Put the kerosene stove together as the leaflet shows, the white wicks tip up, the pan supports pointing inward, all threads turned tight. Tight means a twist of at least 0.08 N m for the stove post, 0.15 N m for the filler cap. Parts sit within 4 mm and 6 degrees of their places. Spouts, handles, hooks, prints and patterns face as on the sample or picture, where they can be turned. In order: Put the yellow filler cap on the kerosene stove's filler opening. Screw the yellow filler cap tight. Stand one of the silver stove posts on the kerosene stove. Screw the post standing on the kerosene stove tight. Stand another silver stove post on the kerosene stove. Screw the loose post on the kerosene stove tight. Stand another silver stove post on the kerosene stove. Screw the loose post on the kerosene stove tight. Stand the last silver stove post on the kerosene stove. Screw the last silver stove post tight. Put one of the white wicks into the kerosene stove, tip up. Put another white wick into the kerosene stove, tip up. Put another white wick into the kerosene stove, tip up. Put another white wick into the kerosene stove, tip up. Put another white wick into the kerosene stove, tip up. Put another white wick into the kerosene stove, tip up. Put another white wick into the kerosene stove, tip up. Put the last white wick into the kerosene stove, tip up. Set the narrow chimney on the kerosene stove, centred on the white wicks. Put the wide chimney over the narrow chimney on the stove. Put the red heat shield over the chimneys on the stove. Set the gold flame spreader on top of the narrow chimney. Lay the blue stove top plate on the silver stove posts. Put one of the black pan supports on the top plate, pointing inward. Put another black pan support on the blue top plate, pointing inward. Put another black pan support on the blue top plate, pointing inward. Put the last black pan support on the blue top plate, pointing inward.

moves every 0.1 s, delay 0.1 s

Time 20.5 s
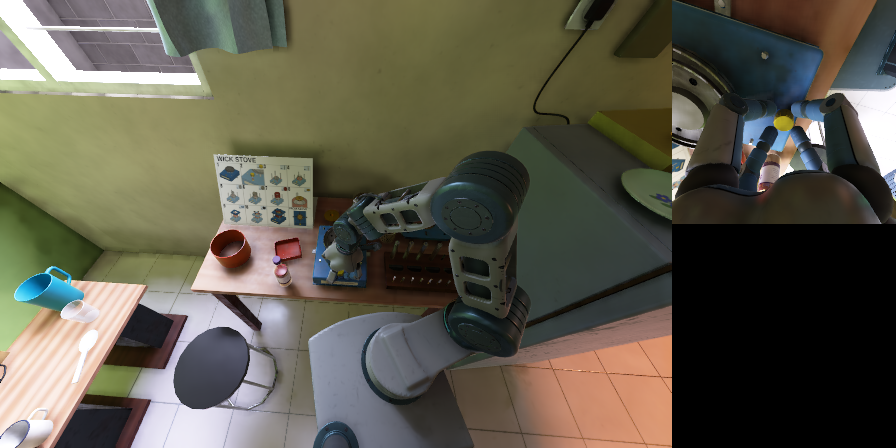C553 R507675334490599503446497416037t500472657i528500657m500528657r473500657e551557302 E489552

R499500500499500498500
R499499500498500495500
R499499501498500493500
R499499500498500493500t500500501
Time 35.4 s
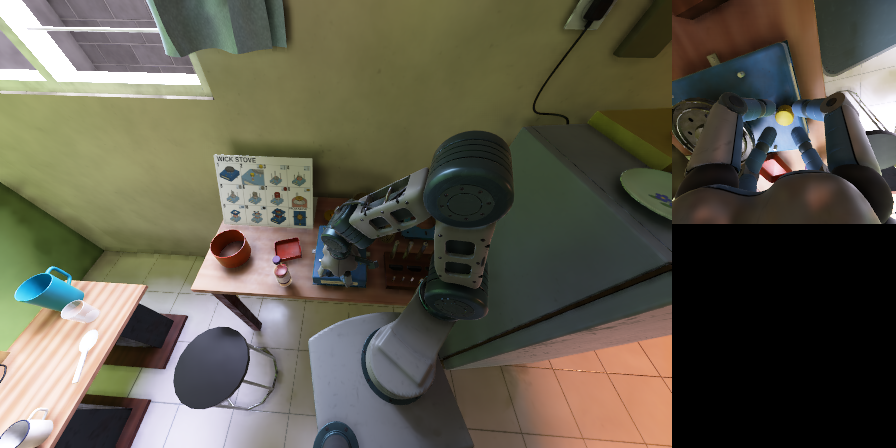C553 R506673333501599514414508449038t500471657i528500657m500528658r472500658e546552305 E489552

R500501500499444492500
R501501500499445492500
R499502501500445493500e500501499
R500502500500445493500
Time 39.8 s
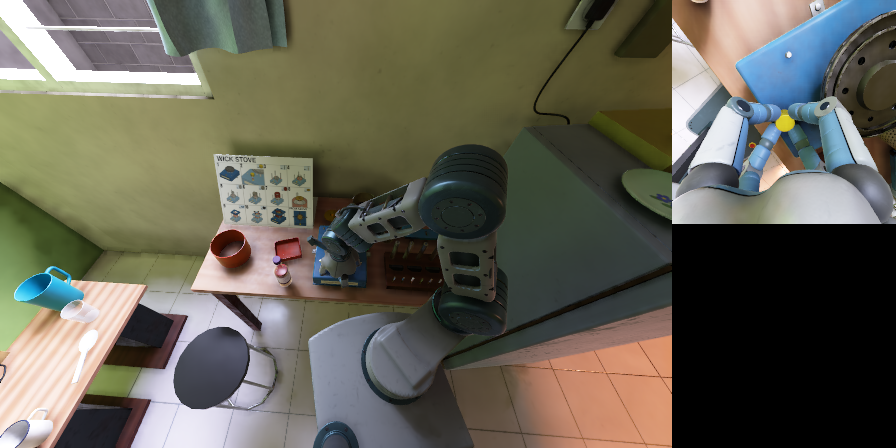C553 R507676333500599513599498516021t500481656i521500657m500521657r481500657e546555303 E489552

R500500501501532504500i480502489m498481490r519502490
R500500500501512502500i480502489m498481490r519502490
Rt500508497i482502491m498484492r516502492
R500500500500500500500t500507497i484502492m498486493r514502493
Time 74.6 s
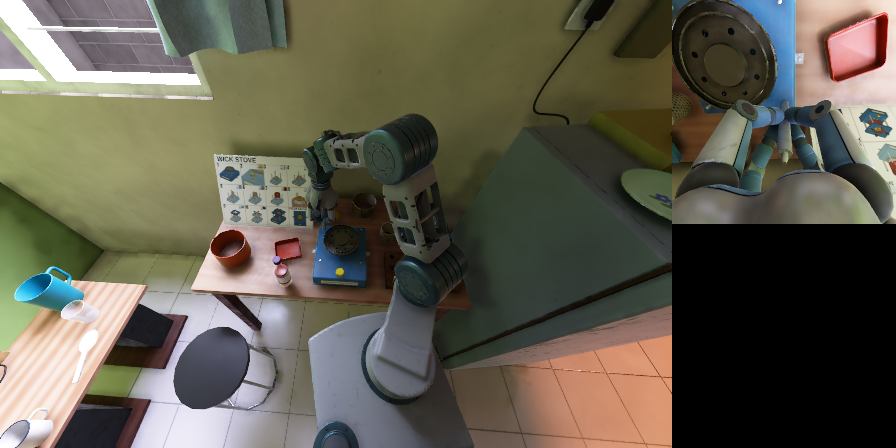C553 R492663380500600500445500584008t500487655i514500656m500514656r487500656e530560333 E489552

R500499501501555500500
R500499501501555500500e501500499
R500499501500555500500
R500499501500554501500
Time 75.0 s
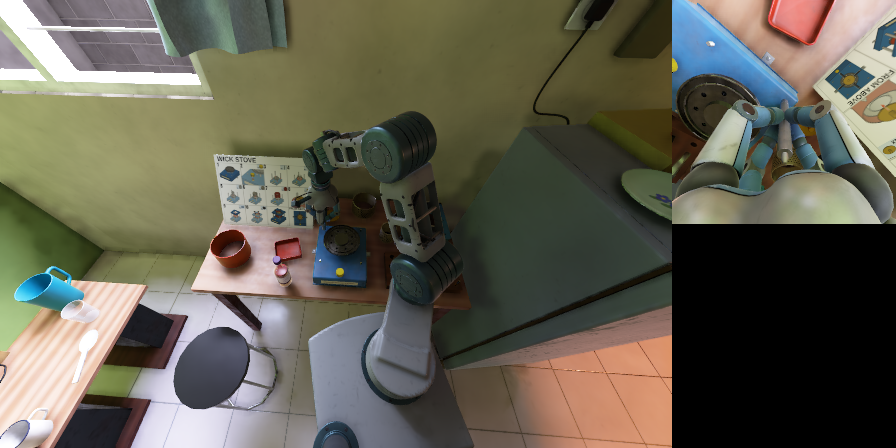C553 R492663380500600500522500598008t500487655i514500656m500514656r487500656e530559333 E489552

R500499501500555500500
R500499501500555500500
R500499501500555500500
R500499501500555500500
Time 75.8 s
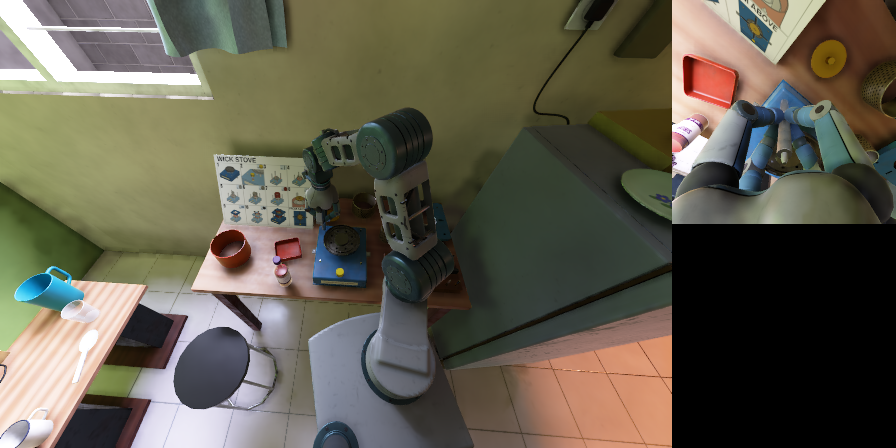C553 R491663380500600499597500476008t500487655i514500656m500514656r487500656e527557333 E489552

R501499500500522500500
hold
hold
R500499500500498500500t500515492i474500483m500474483r526500483
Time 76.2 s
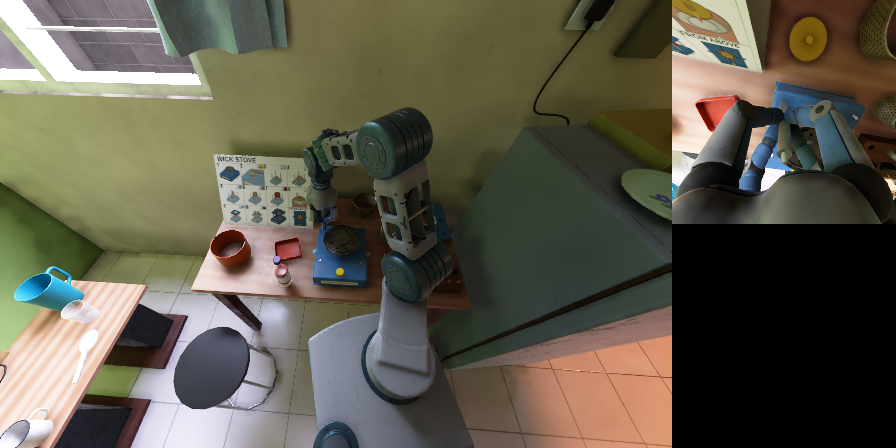C553 R492663380500600500580500441008t500487655i514500656m500514656r487500656e528557333 E489552

R500499500500493500500t500505497i491500495m500491495r509500495
R501499500500474500500t500499500i501500500m500501500r499500500
R501499500500455500500t500497500i503500500m500503500r497500500
R501500501500446500500t500495500i505500500m500505500r495500500
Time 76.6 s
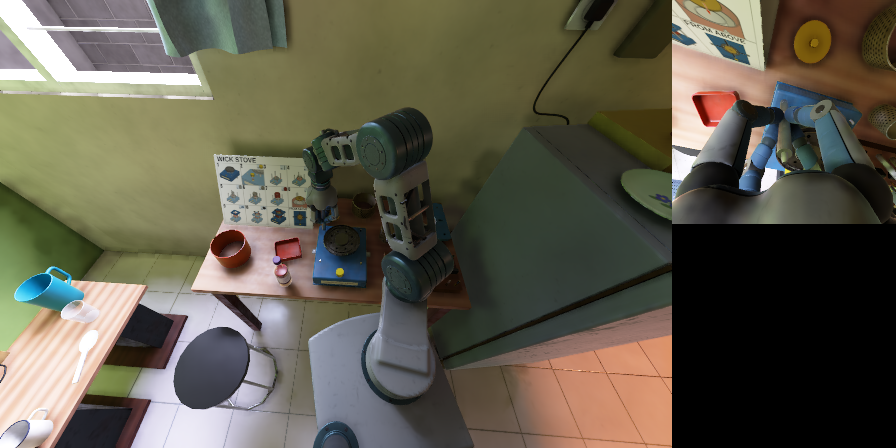C553 R491663380500600500589500455011t500486656i515500657m500516656r485500657e528557333 E489552

R500500500500444500500
R500500500500444500500m500502500
R500500500500444500500t500498500i503500500m500501500r498500500
R500500500500444500500t500498501m500502501r497500501
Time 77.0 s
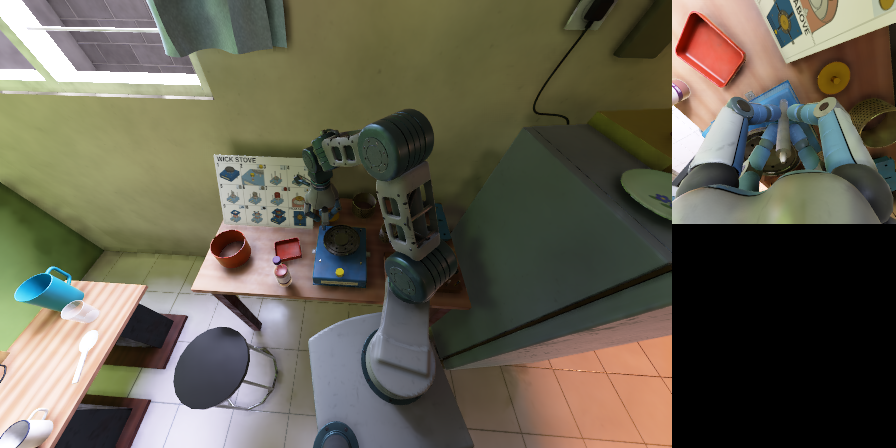C553 R492663381500600500595500532020t500481656i519500657m500520656r481500657e528558333 E489552

R500500500500443500500t500497501i503500501
R500500500500443500500m500503501e505504500
R500500500500444500500t500498501
R500500500500444500500r499500500
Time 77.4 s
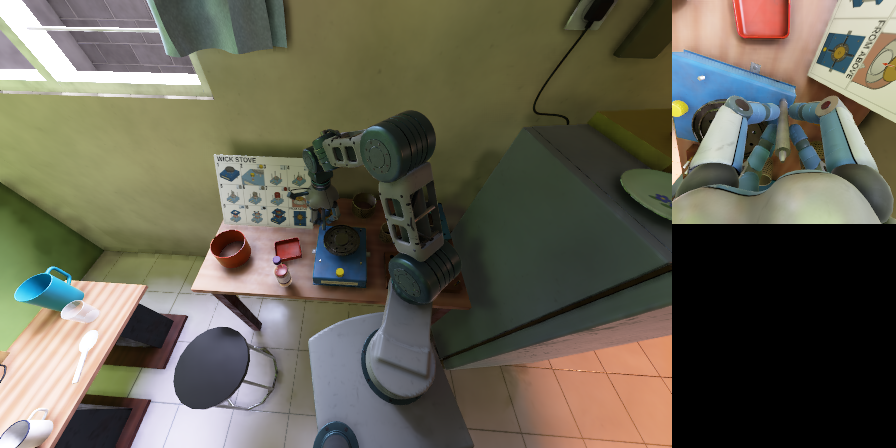C553 R492663381500600500540500592024t500478657i522500657m500521657r478500657e530559333 E489552

R500500500500444500500
R500500500500444500500
R500499499500444500500
R500500500500444500500
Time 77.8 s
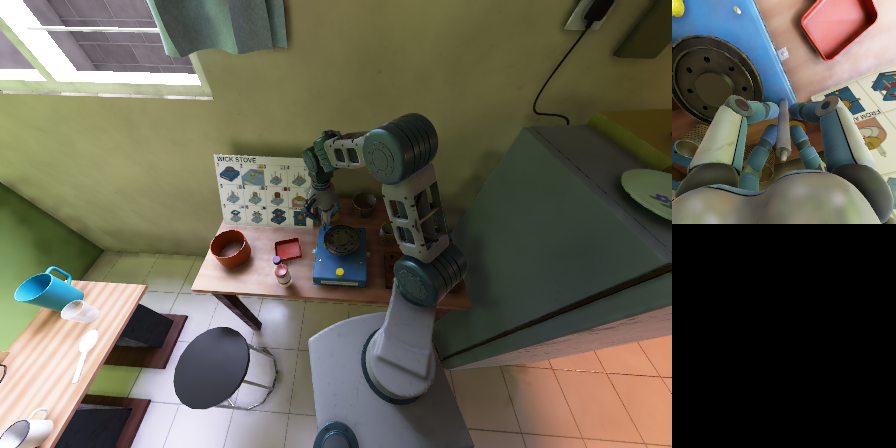C553 R492663381500600500461500592027t500477657i522500657m500523657r477500657e531560333 E489552

R500500500500444500500
R500500500500444500500
R500500500500444500500e502505501
R500500500500444499500
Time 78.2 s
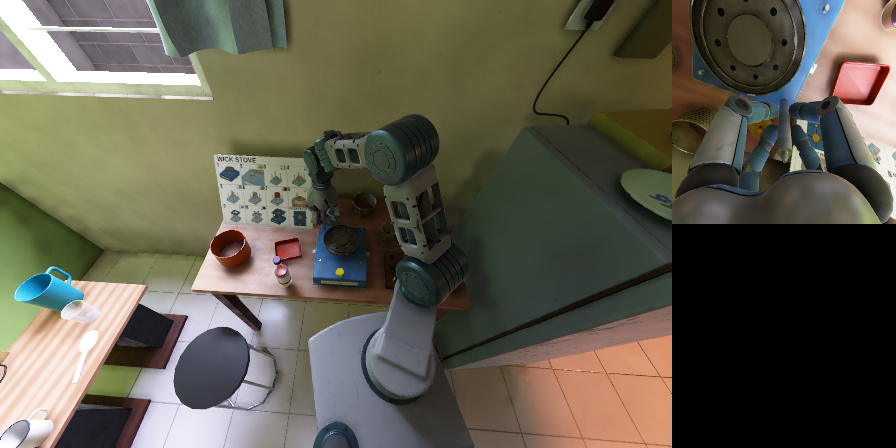C553 R492663380499600500406499534027t500477657i522500657m500523657r477500657e531560333 E489552

R500500500500444500500
R499499500500444500500
R500500500501444500500
R500500500501444500500
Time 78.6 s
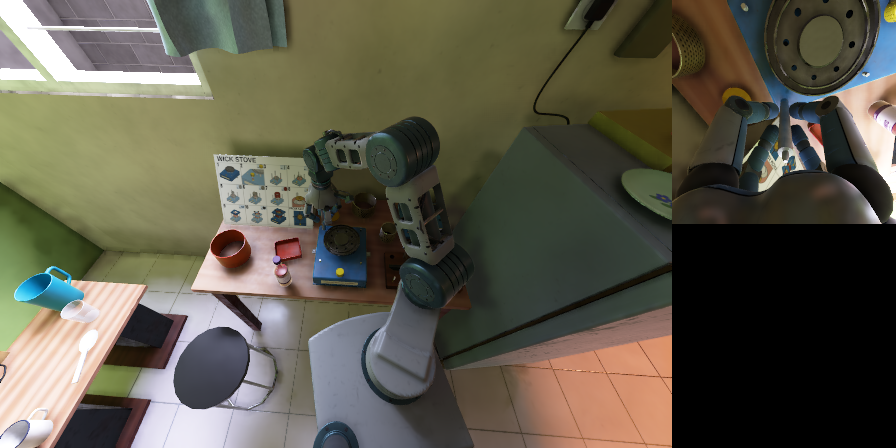C553 R492663381500600499411500455027t500477657i522500657m500523657r477500657e532561333 E489552

R500500500500444500500
R500500500500444500500
R500500500500444500500
R500500500500444500500e503504499
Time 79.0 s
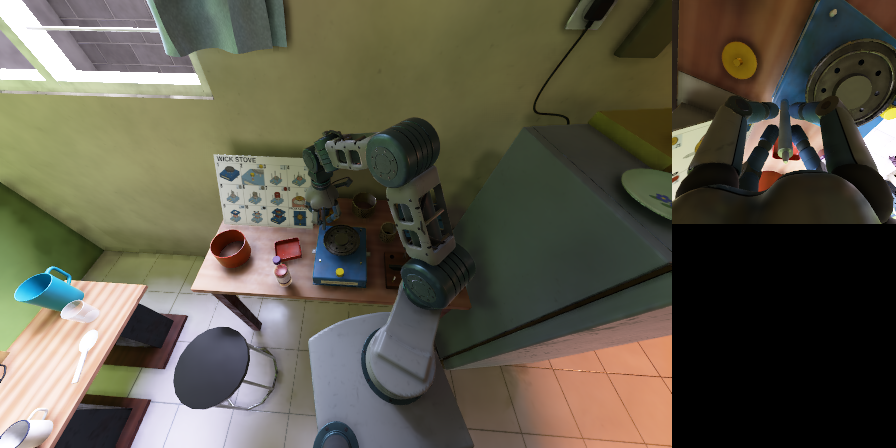C553 R491663381500600500472500404027t500477657i522500657m500523657r477500657e532561333 E489552

R500500500500447500500
R501500500500466500500
hold
hold
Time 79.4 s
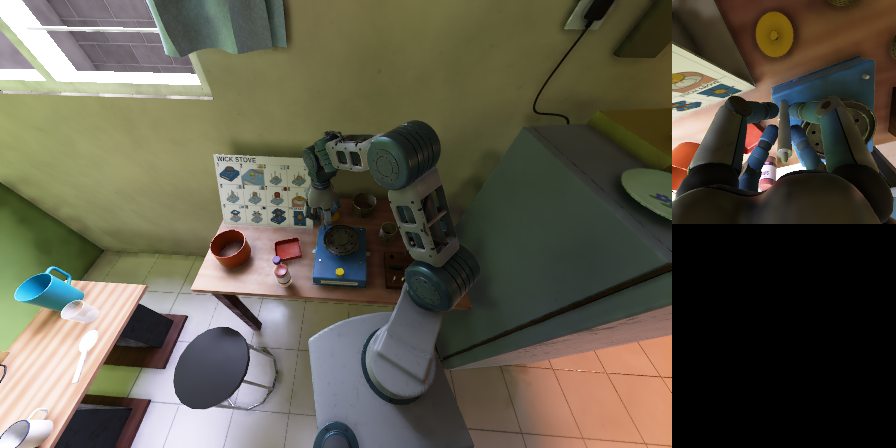C553 R491663381500600500540500408027t500477657i522500657m500523657r477500657e533563333 E489552

hold
hold
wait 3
R500501500501502500500t500510500i490500500m500489500r510500500
R500501500501505500500t500506497i491500496m500491496r509500496
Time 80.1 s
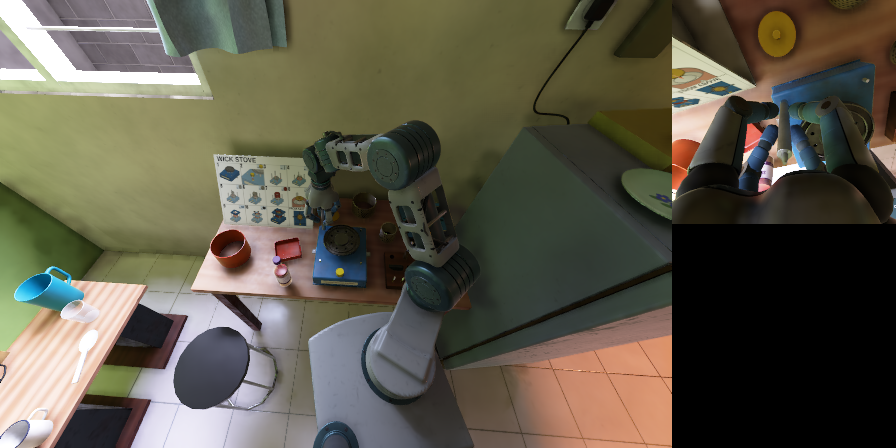C553 R492663381500600500541500409027t500477657i522500657m500523657r477500657e533563333 E489552

R500500499500510500500t500504500i496500500m500497500r504500500
R500499500500517500500t500504500i496500500m500501500r502500500
R500499500500532500500t500509497i487500494m500487494r513500494
R500500500500546500500t500518490i474500484m500473484r527500484
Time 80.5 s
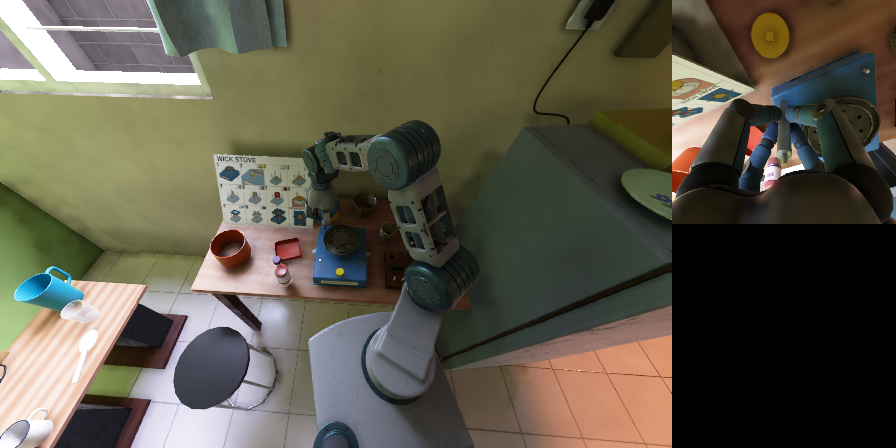C553 R492663380500600500527500404015t500484657i516500657m500518657r483500657e533562333 E489552

R500500500500553500500t500522484i466500474m500465475r535500474
R499499500500555500500t500521486i467500476m500467477r533500476
R499499500500555500500i468500476
R499499500500555500500t500520487m500467477
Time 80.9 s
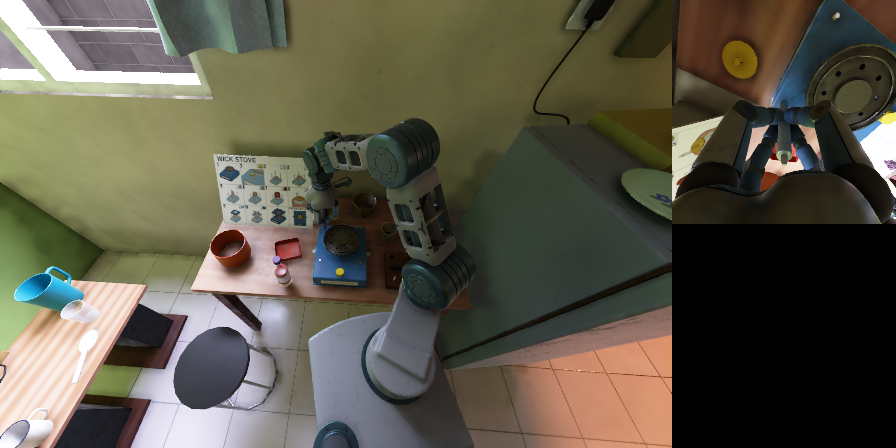C553 R492664380500600500456500410008t500487655i513500656m500515656r486500656e532561333 E489552

R499499500500555500500e501501500
R499499501500554500500
R499499501500554500500
R499499501500555500500
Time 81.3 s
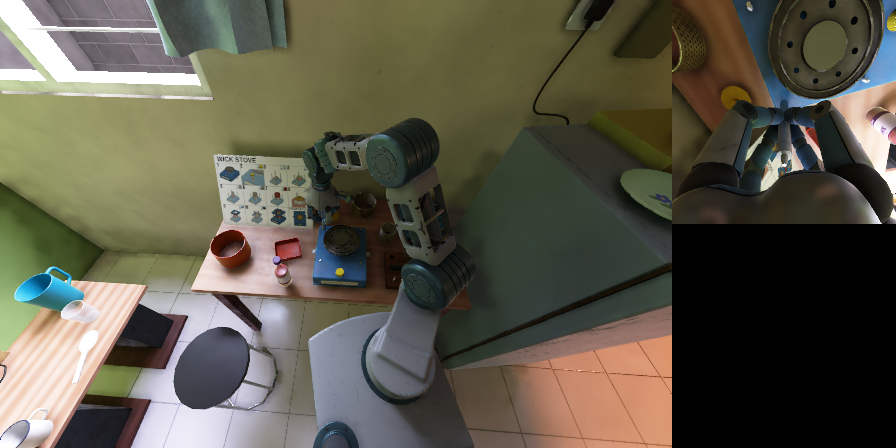C553 R492664380500600500405500468008t500487655i513500656m500515656r486500656e532562334 E489552

R499499501501555500500
R499499501501555500500
R499499501500555500500
R500499502500555501500
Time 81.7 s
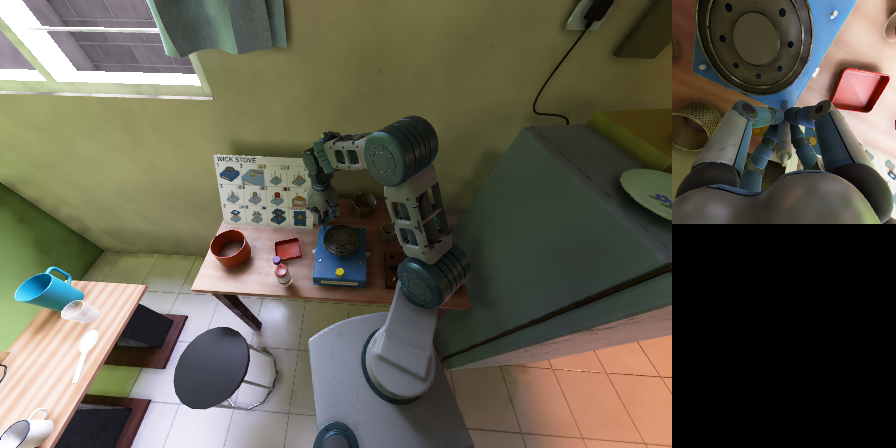C553 R492664380500600500411500546008t500487656i513500656m500514656r486500656e531560333 E489552

R500499502500555500500
R500499502500555500500
R500499502500555500500e500500500
R500499501500555500500
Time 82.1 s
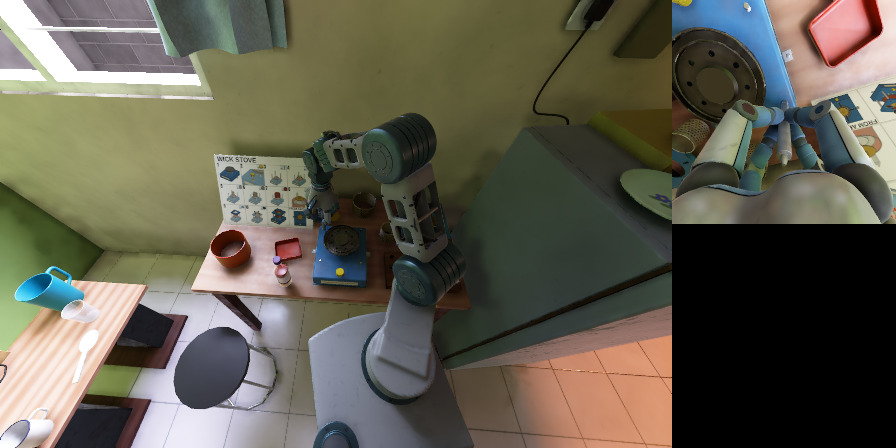C553 R492664380500600500471500596008t500487656i513500656m500514656r486500656e530559334 E489552

R500499501500555500500
R500499501500555500500
R501499501500555500500
R501499501500555500500
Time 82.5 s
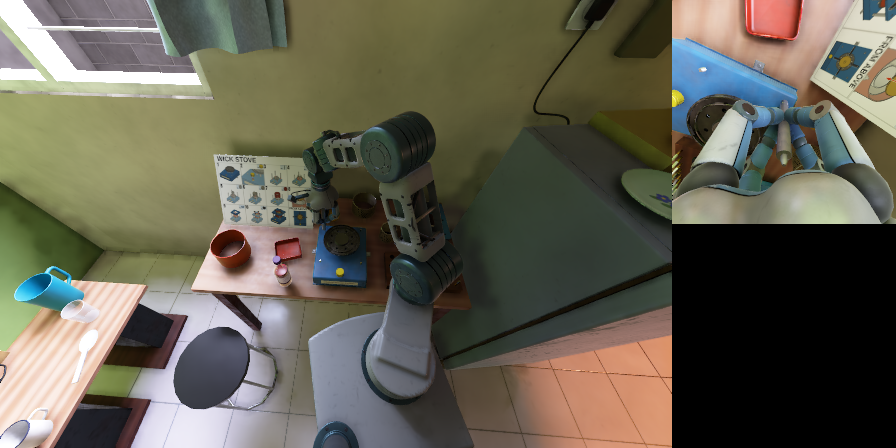C553 R491664380500600500548500587008t500487656i513500656m500514656r486500656e529559334 E489552

R501499501500555500500
R501499501500555500500e501500500
R501499501500555500500
R501499500501555500500
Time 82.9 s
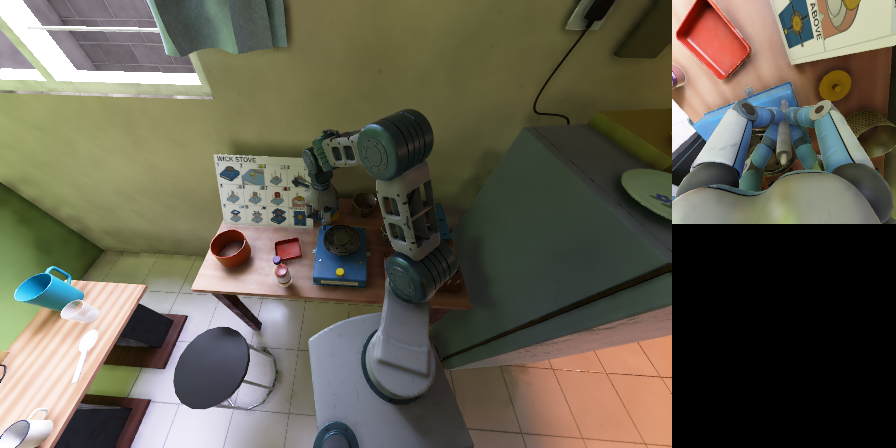C553 R492664380500600500597500526008t500487656i513500656m500514656r486500656e529558334 E489552

R501499500500555500500
R501499500500551500500
R500499500500532500500
R500499500500512500500t500519488i468499476m500467476r533499476
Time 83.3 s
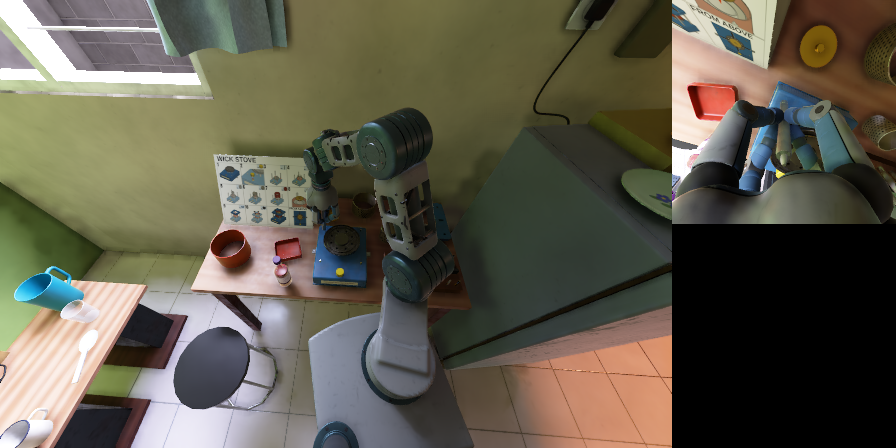C553 R492664380500600500587500451008t500487656i513500656m500514656r486500656e527557333 E489552

R500499500500502500500t500517489i471499479m500470479r530499478
Rt500513492i476499484m500475484r525499483
Rt500516491i473499481m500471481r528499481
Rt500518489i470499478m500468478r531499478
Rt500519488i468499476m500467476r533499476
Ri468499476r533499476
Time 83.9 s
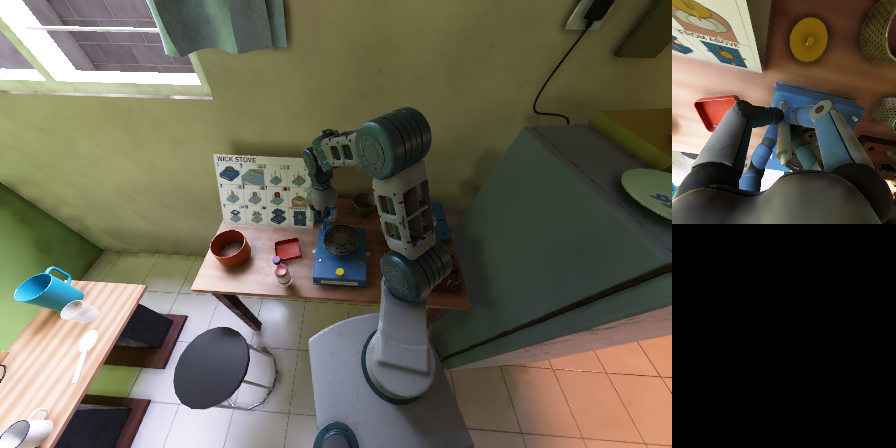C553 R492664380500600500581500442009t500487656i513500656m500515656r486500656e527557333 E489552

R500498500i468499476r533499475
Ri468499476r533499475
Rt500514492i475499483m500473483r527499482
Rt500512493i478499485m500476485r524499485
Ri477499485r524499485
R500498500500499500500t500506497i488499493m500487493r513499493
R500498500500497500500t500501500i499500500m500499500r501500500
R500498500500485500500t500498500i502500500m500502500r498500500
R500498500500464500500t500496500i504500500m500504500r496500500
R500499500500449500500t500494500i506500500m500505500r495500500
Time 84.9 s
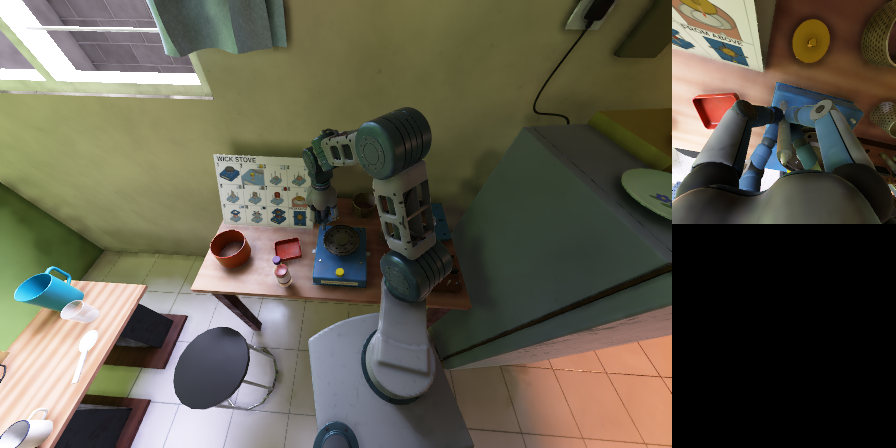C553 R491663381500600500586500449012t500485656i515500657m500517657r484500657e527557333 E489552

R501500500500444500500t500493501i507500500m500506500r494500500
R501500500500443500500i505500501m500504501
R500500499500443500500e506504500
R500500499500443500500
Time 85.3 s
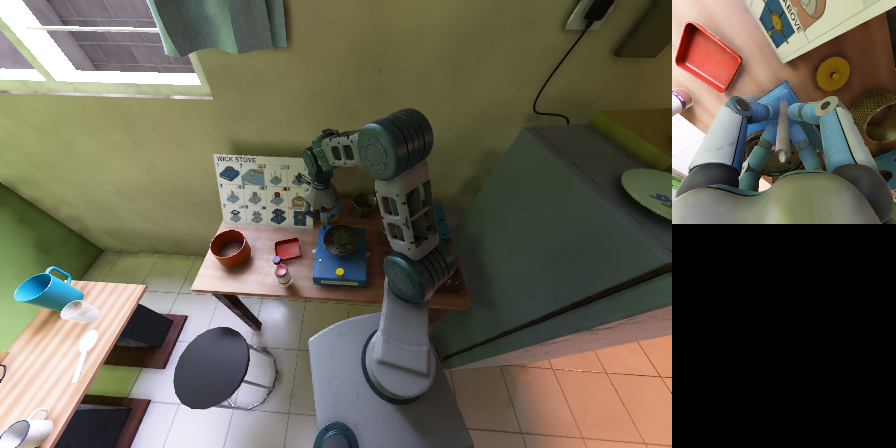C553 R492663381500600500597500524025t500478657i522500657m500522657r478500657e528558333 E489552

R501500500500443500500i501500500
R499500501500443500500
R499500500500443500500
R501500500500443500500
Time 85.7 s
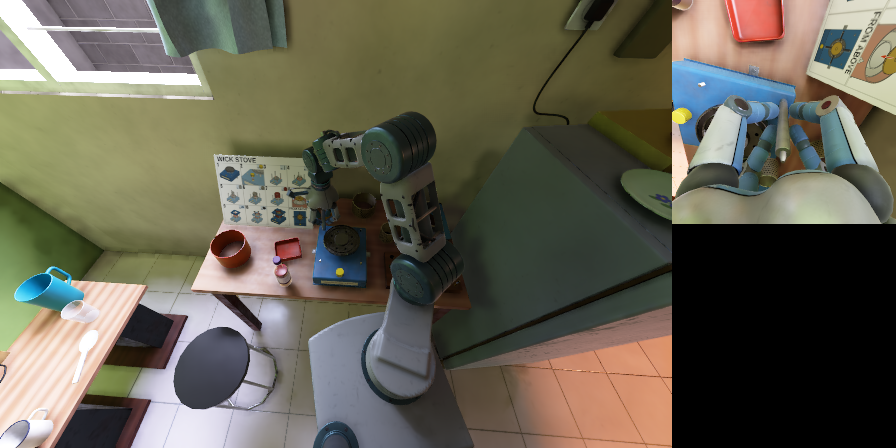C553 R492663381500600500547500588027t500477657i523500657m500523657r477500657e530559333 E489552

R501500500500443500500
R500500500500443500500
R499500500500443500500
R500500500500443500500
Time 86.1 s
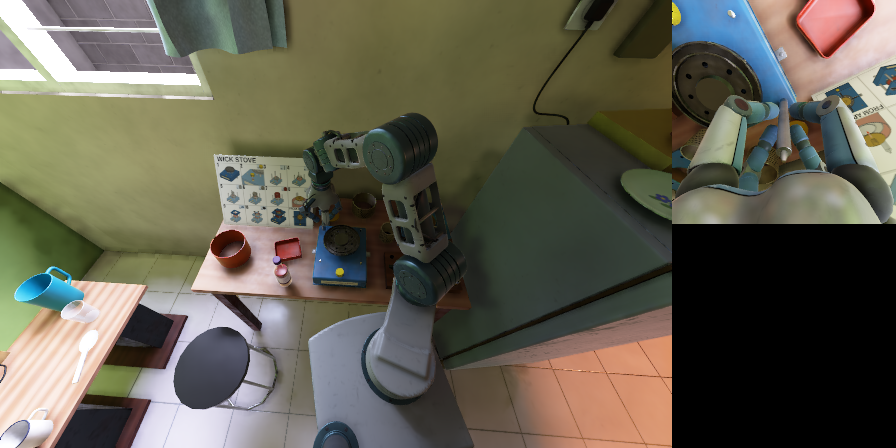C553 R492663381500600500466499594027t500477657i523500657m500523657r477500657e530559333 E489552

R500500500500444500500e504505500
R500500500500444499500
R500500500500443499500
R500500500500443500500
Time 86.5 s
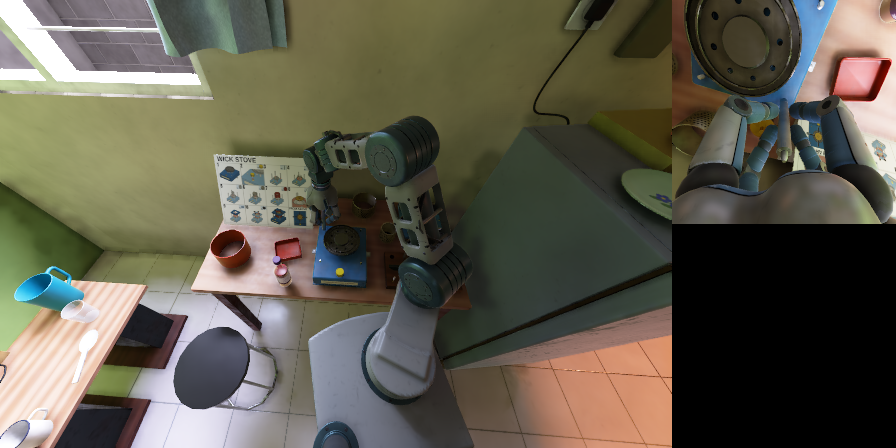C553 R491663381500600500408500539027t500477657i523500657m500523657r477500657e531561333 E489552

R500500500500443500500
R500499500500455500500
R500500499500477500500
hold
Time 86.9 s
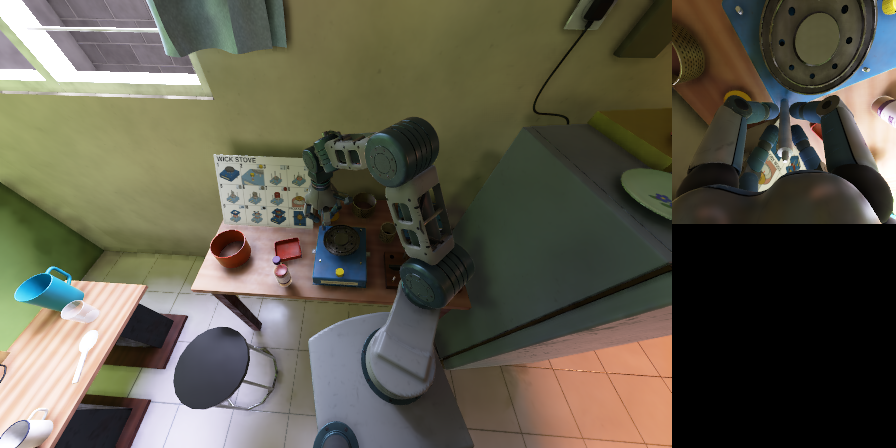C553 R491663381500600500407500464027t500477657i523500657m500523657r477500657e532561333 E489552

R500500500
hold
R500500500500501500500t500505500i495500500m500494500r505500500
R501500500500503500500t500504500i497500499m500497499r503500499
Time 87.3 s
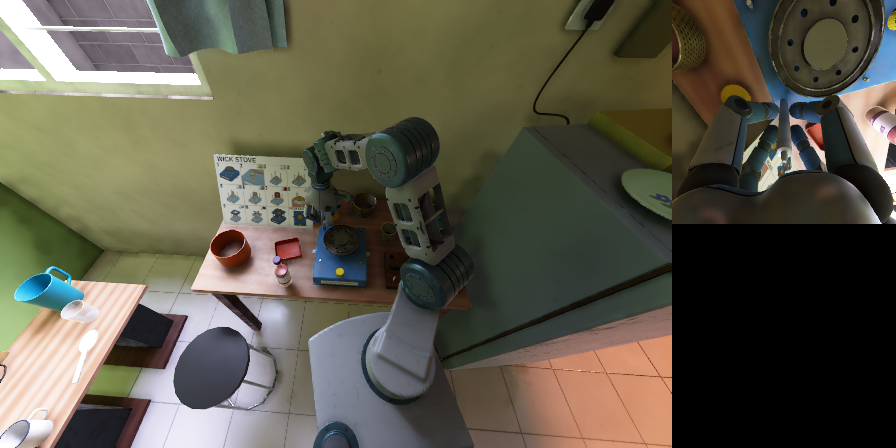C553 R491663380500600500409500459027t500477657i523500657m500523657r477500657e532561333 E489552

R500500500500506500500t500509496i485500494m500485493r514500494
R500500500500510500500t500504500i496500500m500495500r504500500
R500500500500517500500t500503501m500498501
R500499501500532500500t500501500i498500499m500498499r501500500
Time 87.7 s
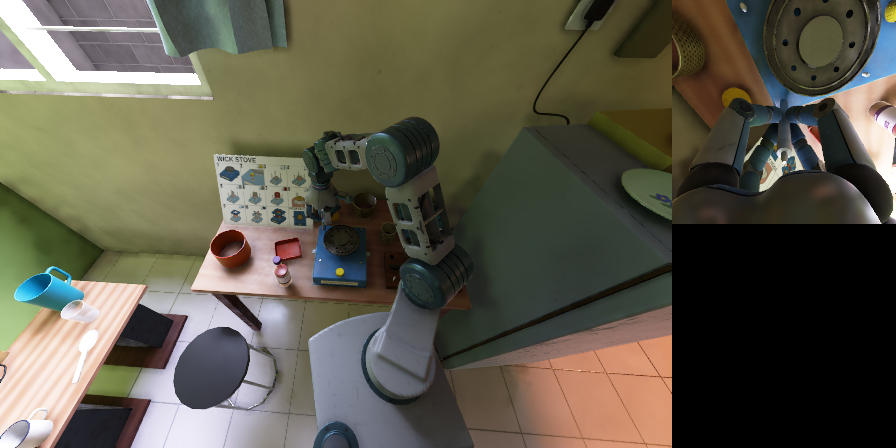C553 R492664380500600500406500467012t500484655i516500655m500515655r485500655e532561333 E489552

R500500500500546500500t500510493i482500489m500483489r516500490
R500501500500554500500t500518487i470500479m500470478r528500480
R500500500500555500500t500519487i469500477m500469477r529500479e500501500
R500499501500555500500i470500478
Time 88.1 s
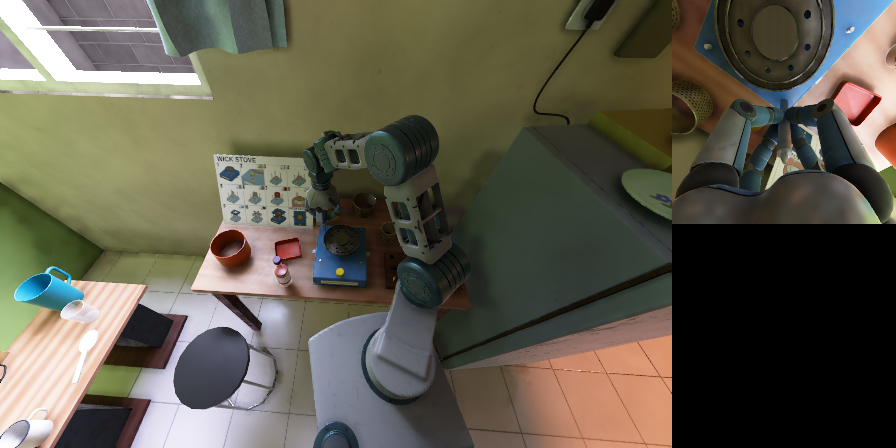C553 R492664380500600500403500525009t500486655i514500655m500514655r486500654e531560333 E489552

R500498501500556500500i471500479r527500481
R500500500500491500500
hold
hold
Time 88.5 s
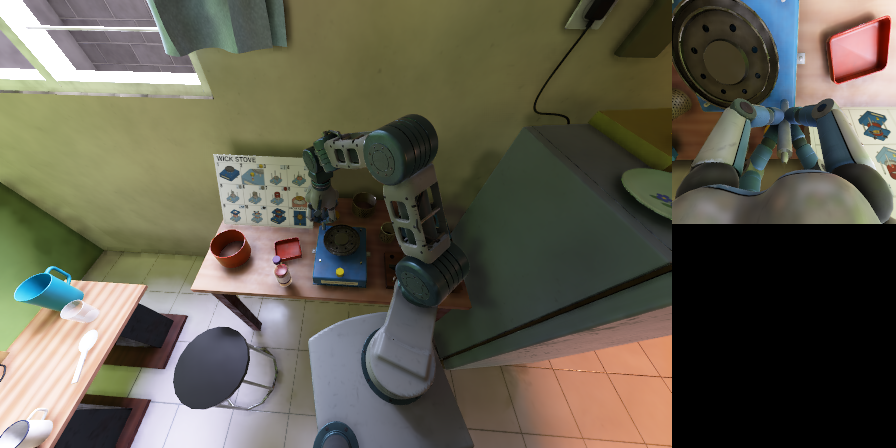C553 R492664380500600500424500565008t500486654i514500655m500514655r487500654e531560333 E489552

hold
hold
R500500500500505500500
R500500500500509500500t500517489i470500478r526500482
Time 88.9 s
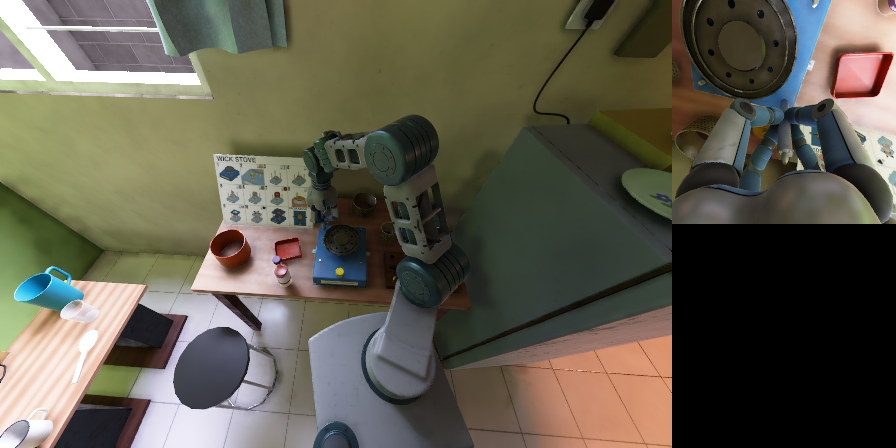C553 R492664380500600500416500554008t500486654i514500655m500514655r487500654e531560333 E489552

R500500500500509500500
R500500500500506500500
hold
R500500500500502500500
